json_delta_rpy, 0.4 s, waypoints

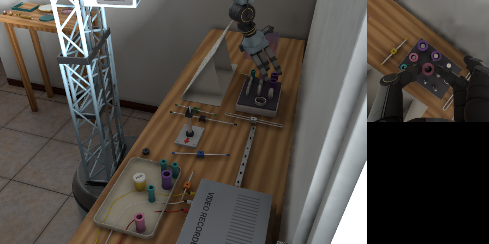R 694 21 173, 42 13 -90, 38 -92 4, 24, tips 0 -25 175, 30 94 176, 0 23 177, -30 95 176. Camera 499 -1423 937, -9 79 -61, 99 11 0

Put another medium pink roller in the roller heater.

{"arm": {"position": {"x": 1.6, "y": 2.9, "z": -7.5}, "grip": 0.06, "thumb": {"thumb_x": 0.0, "thumb_y": 5.9, "thumb_z": -1.7}, "index": {"index_x": 0.0, "index_y": 0.1, "index_z": -0.1}, "middle": {"middle_x": 0.0, "middle_y": -10.5, "middle_z": -3.5}, "ring": {"ring_x": 0.0, "ring_y": 0.1, "ring_z": -0.1}}}
